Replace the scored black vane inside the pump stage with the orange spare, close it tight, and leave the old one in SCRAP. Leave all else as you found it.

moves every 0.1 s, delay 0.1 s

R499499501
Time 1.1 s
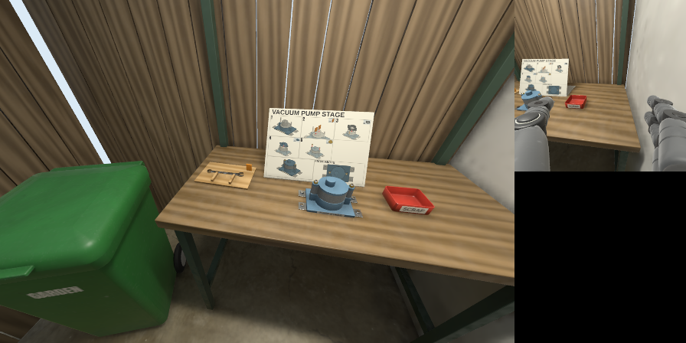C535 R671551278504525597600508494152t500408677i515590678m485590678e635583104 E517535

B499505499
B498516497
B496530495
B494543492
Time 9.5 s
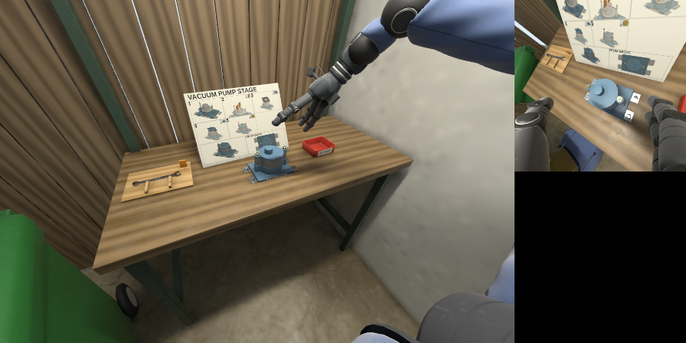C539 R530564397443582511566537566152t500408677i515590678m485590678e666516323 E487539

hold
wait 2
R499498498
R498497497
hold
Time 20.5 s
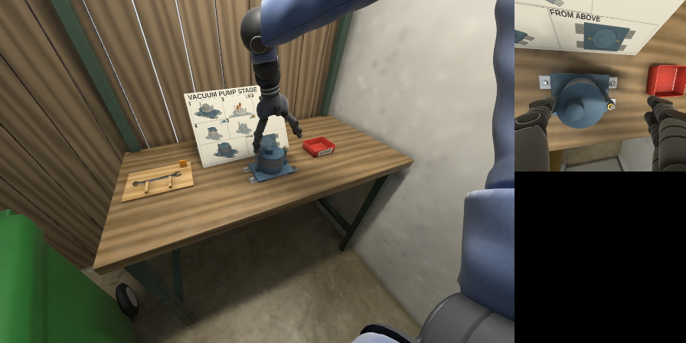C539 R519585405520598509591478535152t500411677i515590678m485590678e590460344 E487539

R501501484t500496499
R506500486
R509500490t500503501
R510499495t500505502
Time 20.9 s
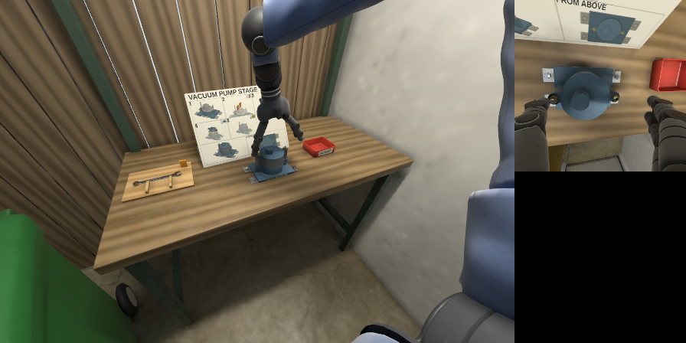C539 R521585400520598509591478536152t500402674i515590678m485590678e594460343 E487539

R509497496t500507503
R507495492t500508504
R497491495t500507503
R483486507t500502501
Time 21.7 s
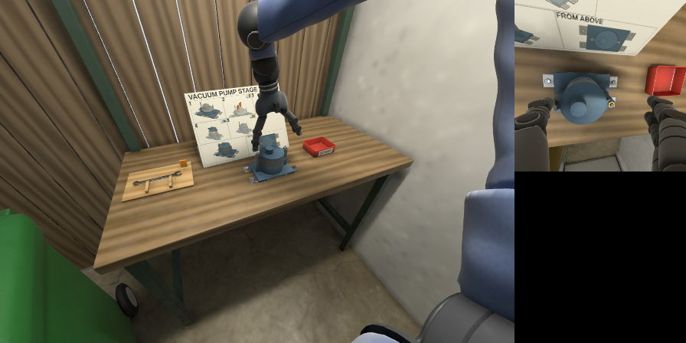C539 R520584407521597508590478537152t500409677i515590678m485590678e589460345 E487539

R503504492
R496501489
R494500488
R496500486
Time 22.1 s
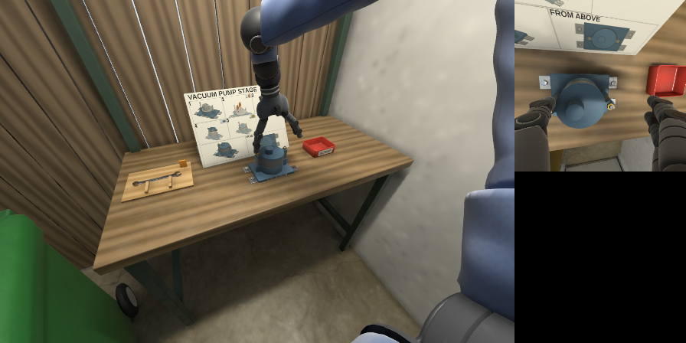C539 R519585405520598509591478535152t500411678i515590678m485590678e590460344 E487539

R501501484t500496498
R506501485
R509500490
R510499496t500505503
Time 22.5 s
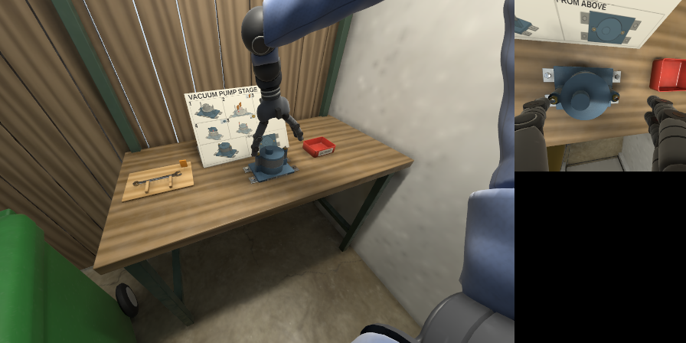C539 R521585400520598509591478536152t500403674i515590678m485590678e594460343 E487539

R509497496t500506503
R507495492t500508504
R496491494t500507503
R478487504t500502501
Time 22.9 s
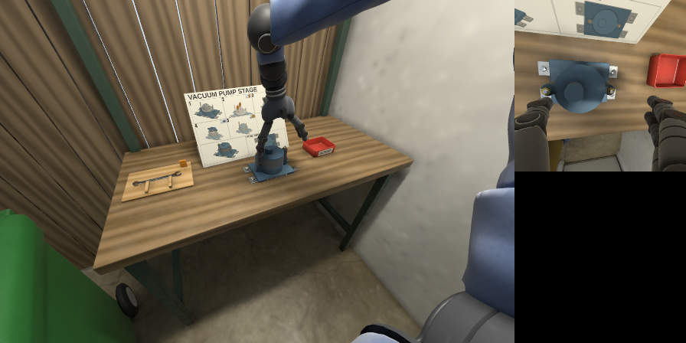C539 R522583398520598509590478537152t500409677i515590678m485590678e595459342 E487539

R474488508t500499500e472495505
R485494505t500498499
hold
hold
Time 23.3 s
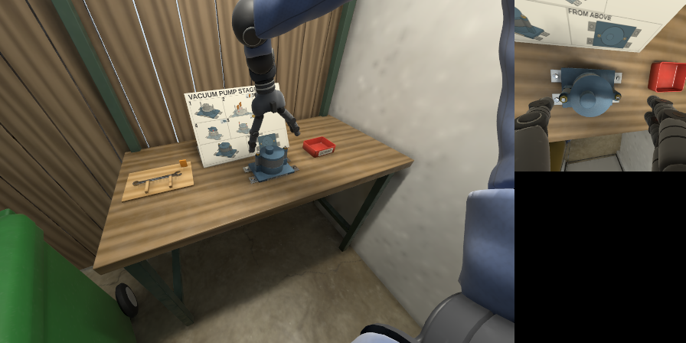C539 R516580401521597508590477537152t500408677i515590678m485590678e589457342 E487539

hold
R506505513
R512510525
R512511515
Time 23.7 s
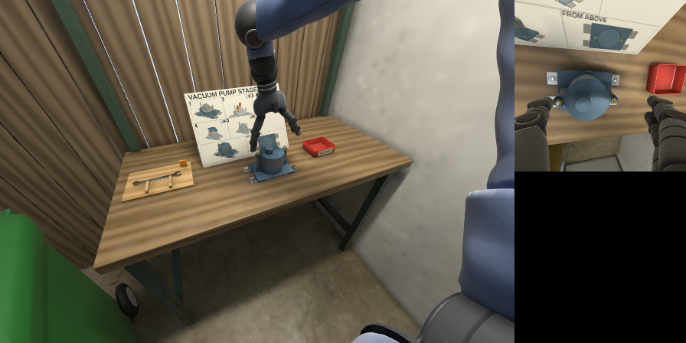C539 R519583406521597508590478537152t500408677i515590678m485590678e589460345 E487539

R506507498
R499502489
R494499489
R495500487
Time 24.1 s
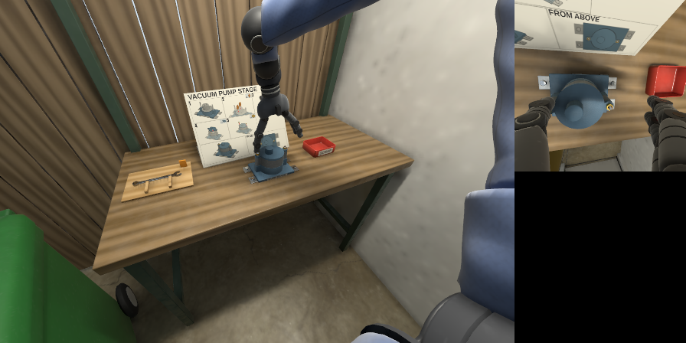C539 R519585405520598509591478535152t500411678i515590678m485590678e590461345 E487539

R498500484t500496498
R504500484t500498499
R508500487t500502501
R510499493t500505503
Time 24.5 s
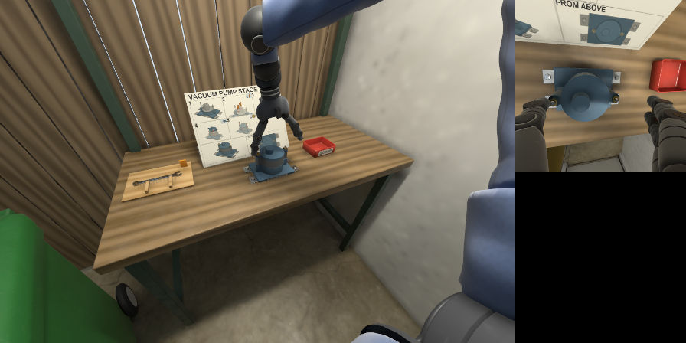C539 R520585401520598509591478536152t500403674i515590678m485590678e593461344 E487539

R510498497t500507504
R507496494t500508504e503497496
R503493492t500509504
R491489500t500506502
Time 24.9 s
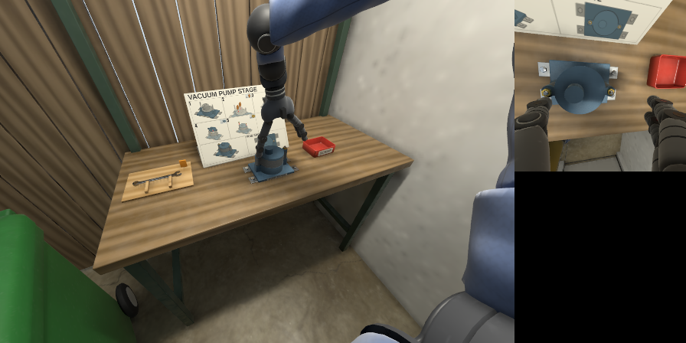C539 R523584398520598508590478537152t500409677i515590678m485590678e596459341 E487539

R481487512t500500499
R487496523t500498499
R500507525t500497499
R507511512
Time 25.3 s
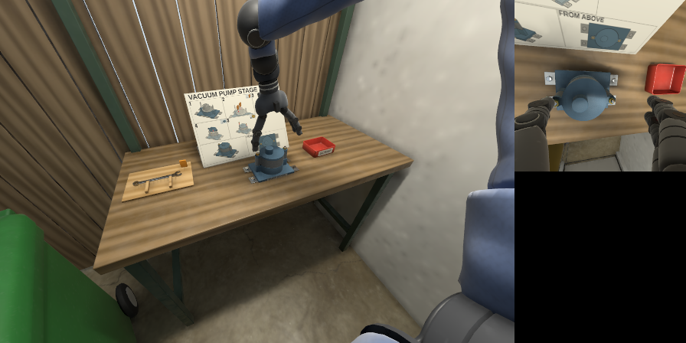C539 R520583407521597508590478537152t500409677i515590678m485590678e590460345 E487539

R506507497
R499502490
R493500489
R494500486e496498499
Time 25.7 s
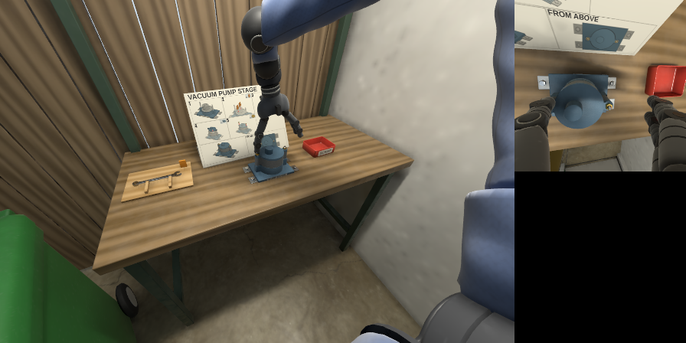C539 R519585405520598509591478535152t500412678i515590678m485590678e590461345 E487539

R498500484t500495498
R504500483
R509500487t500501500
R510500493
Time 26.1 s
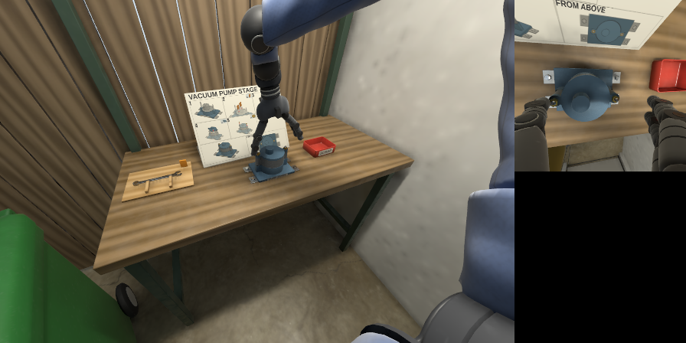C539 R520585400520598509591478536152t500402674i515590678m485590678e593460343 E487539

R510500496t500506503
R508497494t500508503
R503493492t500509504
R490488500t500507503
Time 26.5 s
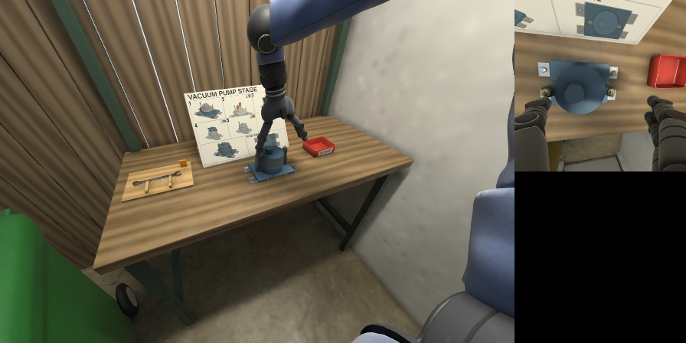C539 R523584398520598508590478537152t500409677i515590678m485590678e596459341 E487539

R481487512t500500501
R487497522t500498499
R500507525
R507510512
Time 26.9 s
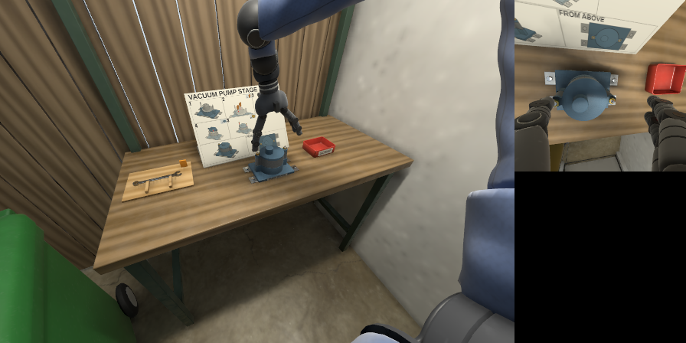C539 R519583406521597508590478537152t500409677i515590678m485590678e590460345 E487539

R506507497e504503501
R499502490
R494499489t500499500
R494500486
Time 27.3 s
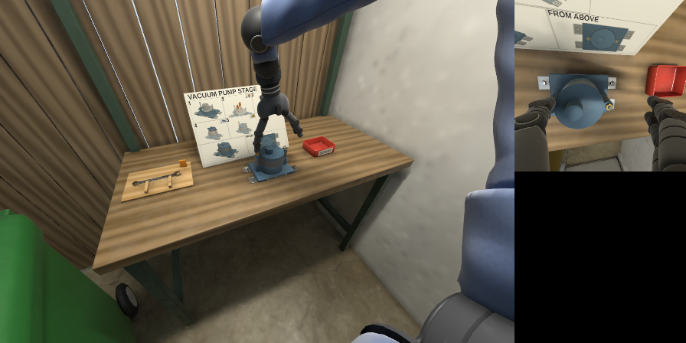C539 R520585405520598509591478535152t500412678i515590678m485590678e590460344 E487539

R498500484t500495499
R504500483t500495498
R509500487
R510500492t500505502
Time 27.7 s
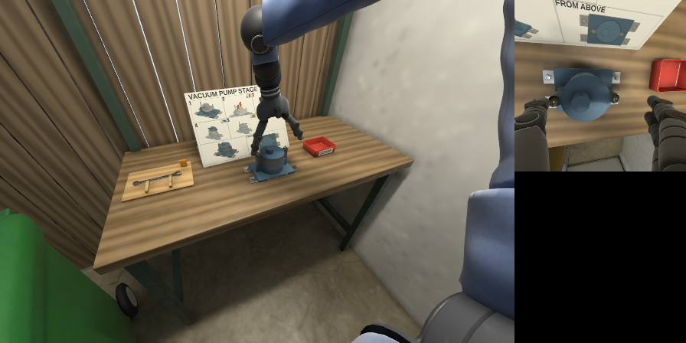C539 R520585400520598509591478536152t500402674i515590678m485590678e593460343 E487539

R510499496t500507503
R508496494t500508504
R503493492t500509504
R490488501
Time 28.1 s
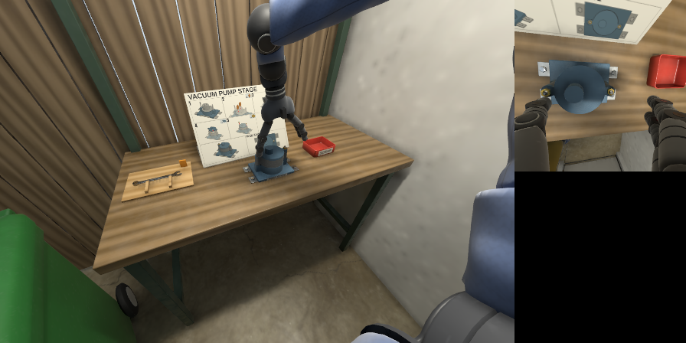C539 R523584398520598508590478537152t500408677i515590678m485590678e596459341 E487539

R480487512t500501500
R487497522t500498499
R500507525e490507511
R507510512
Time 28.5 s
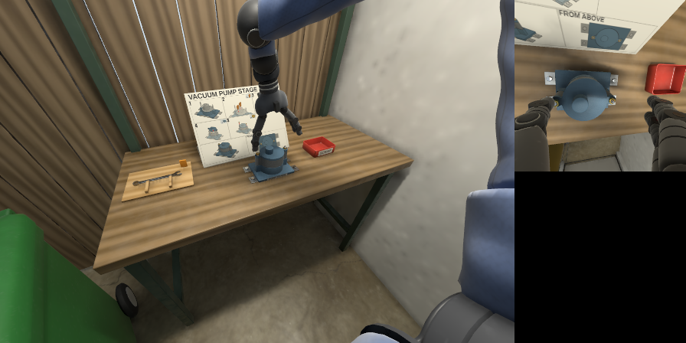C539 R519583406521597508590478537152t500409677i515590678m485590678e589460344 E487539

R506506497
R500502490
R494500489
R494500486
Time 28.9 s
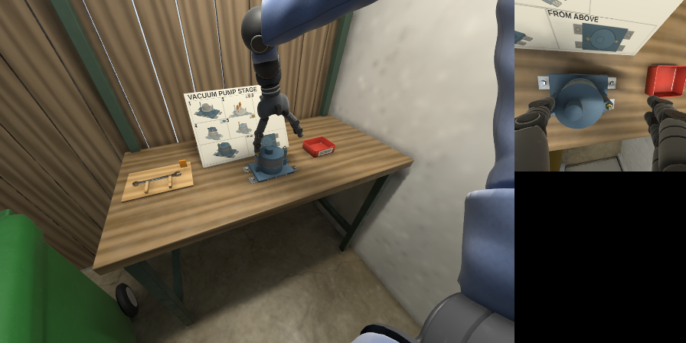C539 R520585405520598509591478535152t500411678i515590678m485590678e590460344 E487539

R498500484t500496499
R504500483t500497499
R509500487
R510500493t500505502
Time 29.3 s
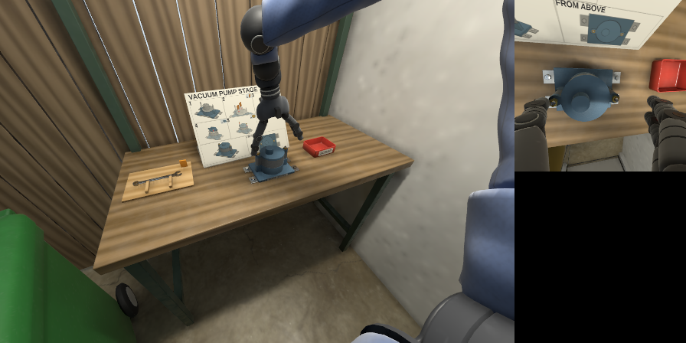C539 R520585400520598509591478536152t500402674i515590678m485590678e593460343 E487539

R510499497t500507503
R508496494t500508504
R503493492t500510504
R487489499
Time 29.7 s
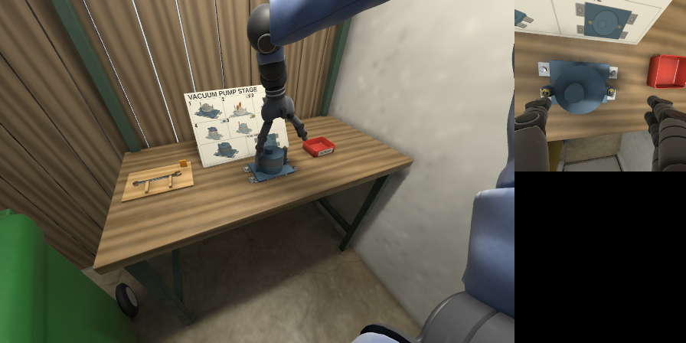C539 R523584398520598508590478537152t500409677i515590678m485590678e596459341 E487539

R473487507t500501500
R478491506t500497499
Re491498501
R501499499
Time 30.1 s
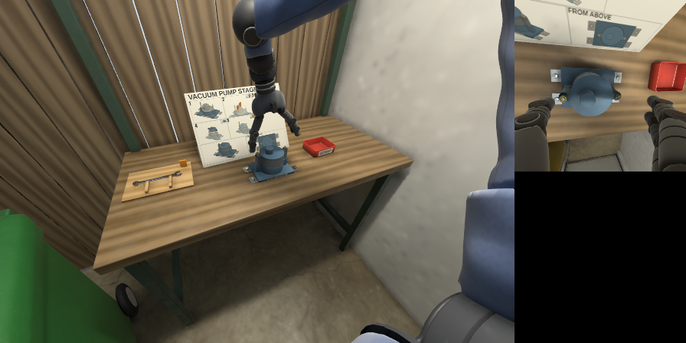C539 R516581400521597508590477537152t500409677i515590678m485590678e589457342 E487539

hold
R501499501
R505504514
R511509524
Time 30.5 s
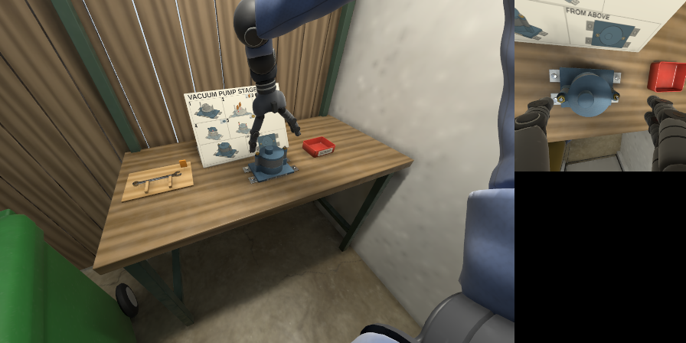C539 R517581402521597509590478537152t500408677i515590678m485590678e589457342 E487539

R511510514
R506506498
R499501490
R494499489
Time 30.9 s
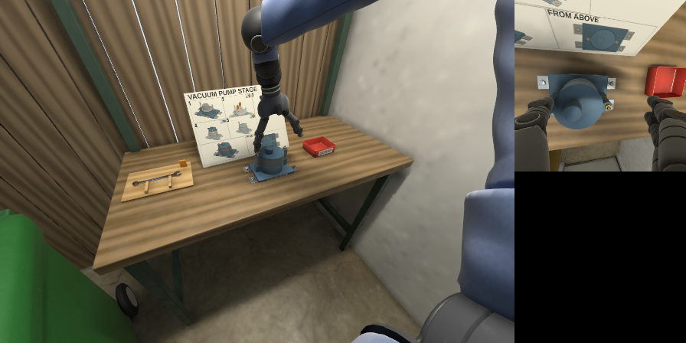C539 R520585406520598508591478536152t500409677i515590678m485590678e590461344 E487539

R495500486
R498500484t500497499
R504500483t500498499
R509499487
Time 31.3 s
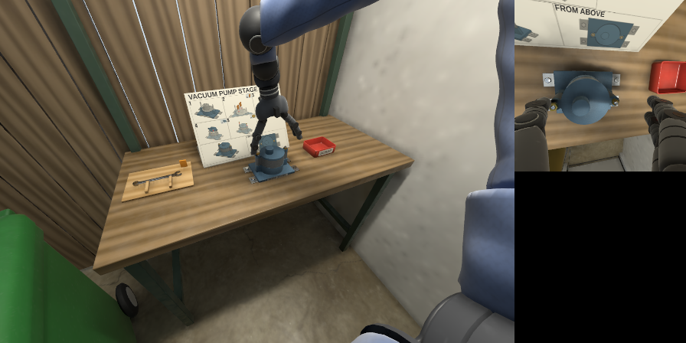C539 R520585401520598509591478535152t500403674i515590678m485590678e592460344 E487539

R510499493t500505502
R510499497t500508503
R507496494t500509504
R503493492t500510504
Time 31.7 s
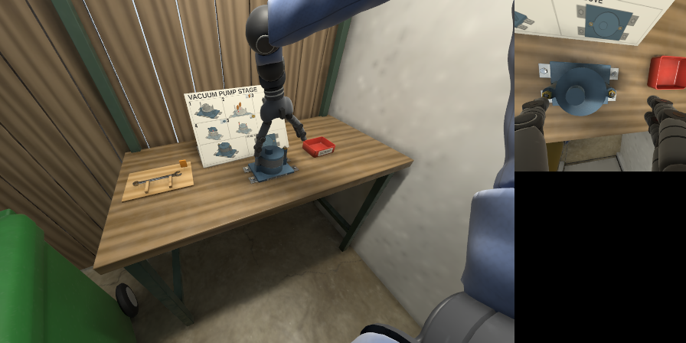C539 R523584399520598508590478537152t500406675i515590678m485590678e596460342 E487539

R490488501t500506503e487494499
R480487513t500499500
R487496522
R501507525t500497499
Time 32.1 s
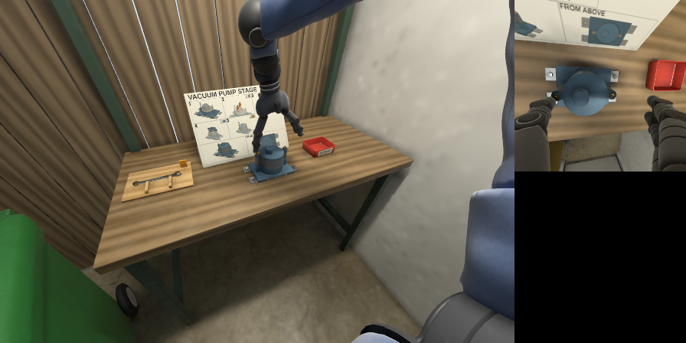C539 R519581404521597508590477537152t500410677i515590678m485590678e590459343 E487539

R508510512
R505507496
R498502489
R493500489
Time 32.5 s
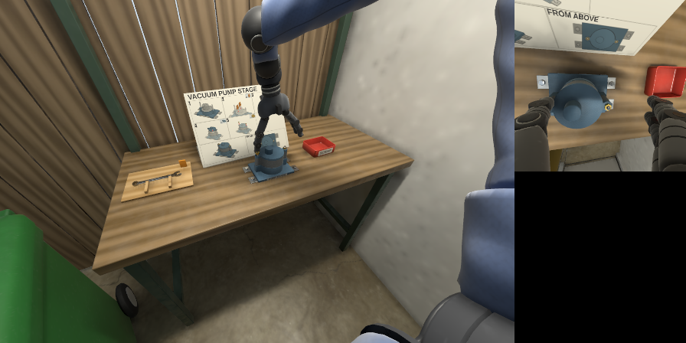C539 R520585406520598509591478536152t500411678i515590678m485590678e590461344 E487539

R494501487
R498500484t500494497
R504499482t500494497
R509498485e506498496
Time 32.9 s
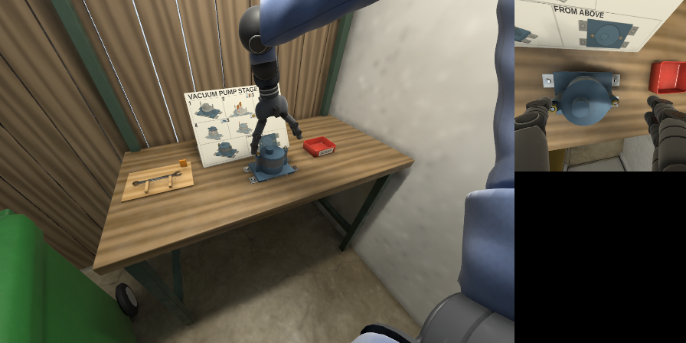C539 R520585401521597509591478535152t500402674i515590678m485590678e592460344 E487539

R510499492t500504502
R510499497t500506503
R508497495t500508504
R503493492t500509504
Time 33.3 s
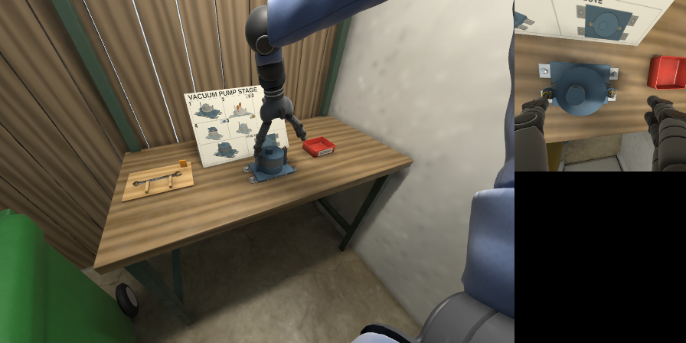C539 R523585399520598508590478537152t500405675i515590678m485590678e596460342 E487539

R490488500
R480486512t500501500
R487496523t500498500
R500508525t500498499
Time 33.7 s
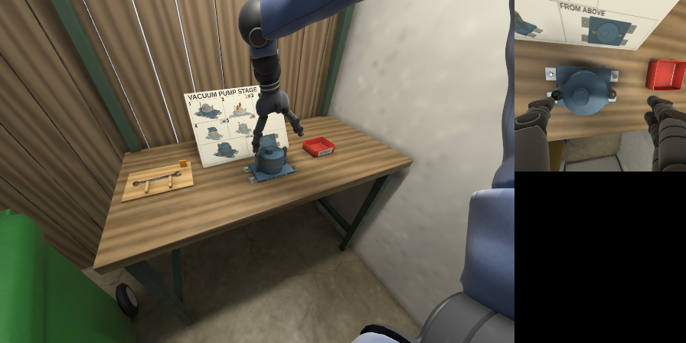C539 R519581404521597508590477537152t500409677i515590678m485590678e590459344 E487539

R507511512
R506507497
R499502490e501500499
R494499490
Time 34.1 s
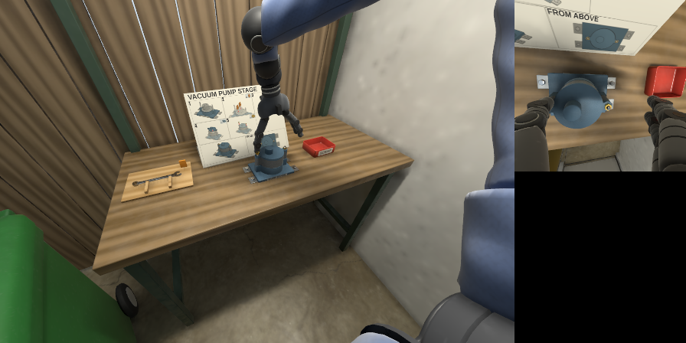C539 R520585406520598509591478536152t500411677i515590678m485590678e590460344 E487539

R494500486t500497499
R498500484t500493498
R503500482t500489496
R506500480t500486495
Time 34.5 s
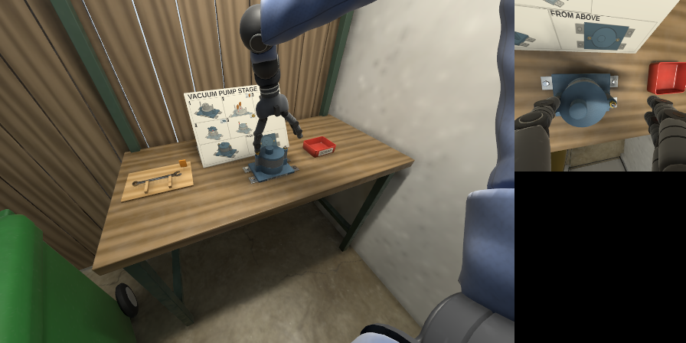C539 R520584403520598510593478531151t500417680i515590678m485590678e592460342 E487539

R509500481t500485494
R510500482t500483493
R507497479t500482492
R503493477t500484492
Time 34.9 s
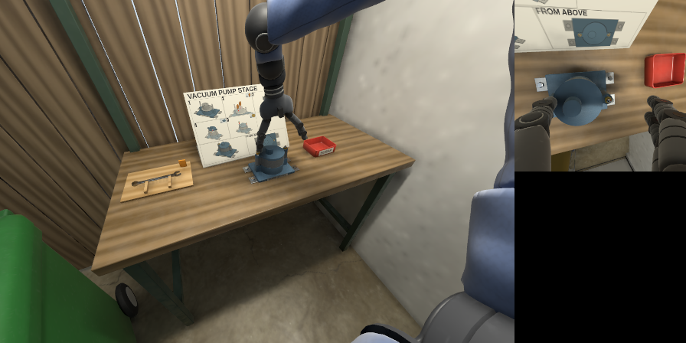C539 R523584401521597511594477523152t500411678i515590678m485590678e595460340 E487539

R491487484
R482484494t500486492
R486490506t500482491
R498505518e495509511
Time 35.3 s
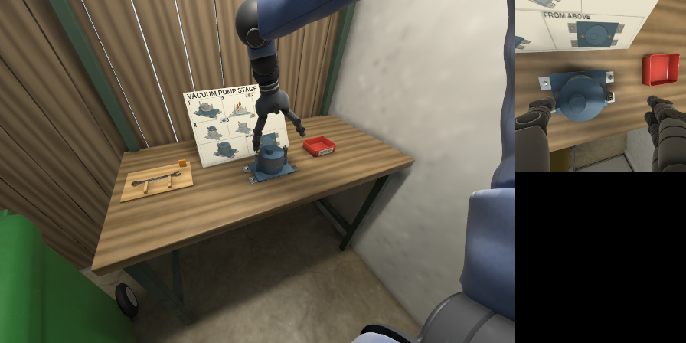C539 R519580403522597510592475530152t500400672i515590678m485590678e589458343 E487539

R506514516t500505503e501510510
R504511502t500510506
R498504492t500510505
R494499489t500507503
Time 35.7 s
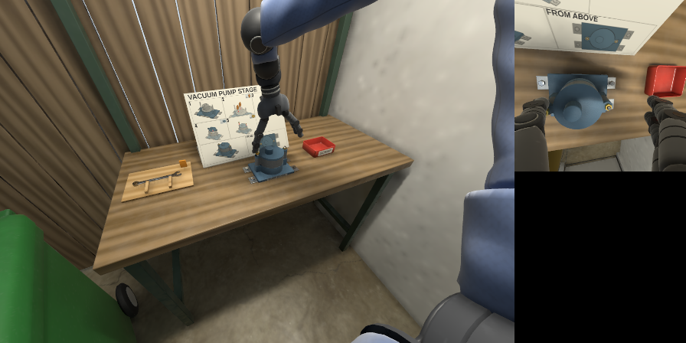C539 R520585406520598508591478536152t500404675i515590678m485590678e590460344 E487539

R496498487t500506502
R499499485t500505502
R504499486
R508498489t500507503
